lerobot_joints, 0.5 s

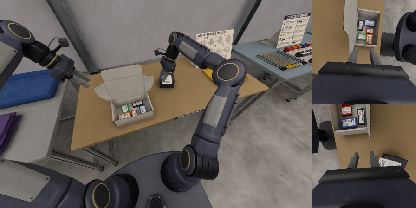R joints 22 38 40 60 -24 91 -78, 551 -232 194, -4 32 -95, 100 1 -4, 33. L joints 10 26 26 61 -3 94 -74, 507 168 300, -1 -47 -88, -100 -3 2, 36. Torso joints 396. Base. Head -18 52. Camera 45 -23 622, 58 -19 -79, -31 -95 0
{"right_j1.pos": 21.9, "right_j2.pos": 38.0, "right_j3.pos": 39.6, "right_j4.pos": 60.3, "right_j5.pos": -23.9, "right_j6.pos": 91.4, "right_j7.pos": -78.0, "right_grip.pos": 30, "left_j1.pos": 9.9, "left_j2.pos": 25.5, "left_j3.pos": 26.4, "left_j4.pos": 61.0, "left_j5.pos": -3.1, "left_j6.pos": 94.1, "left_j7.pos": -74.1, "left_grip.pos": 33, "t1.pos": 395.7, "forward.pos": 0.0, "left.pos": 0.0, "turn_left.pos": 0.0, "pan.pos": -18.0, "tilt.pos": 52.0}

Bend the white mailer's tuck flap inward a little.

{"right_j1.pos": 21.9, "right_j2.pos": 38.0, "right_j3.pos": 39.6, "right_j4.pos": 60.2, "right_j5.pos": -23.8, "right_j6.pos": 91.4, "right_j7.pos": -78.0, "right_grip.pos": 30, "left_j1.pos": 10.0, "left_j2.pos": 29.2, "left_j3.pos": 40.4, "left_j4.pos": 58.2, "left_j5.pos": -5.0, "left_j6.pos": 93.5, "left_j7.pos": -63.3, "left_grip.pos": 33, "t1.pos": 395.2, "forward.pos": 0.0, "left.pos": -0.2, "turn_left.pos": 0.0, "pan.pos": -18.0, "tilt.pos": 52.0}
